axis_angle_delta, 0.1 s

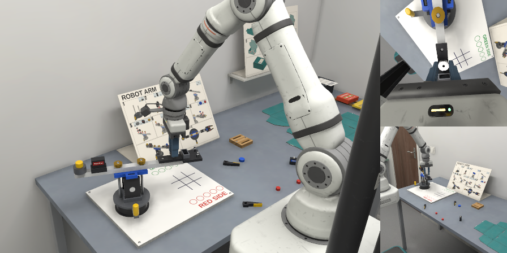R 541 68 206, 2 0 -100, 92 -40 2, 25. Base. Camera -296 705 827, 68 -57 -45, -63 -77 2

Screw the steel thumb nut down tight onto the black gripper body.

position: 0.0 0.0 -0.6; rotation: 0.00 0.00 -1.00 12.0; gripper: 0.1
base: 0.0 0.0 0.0
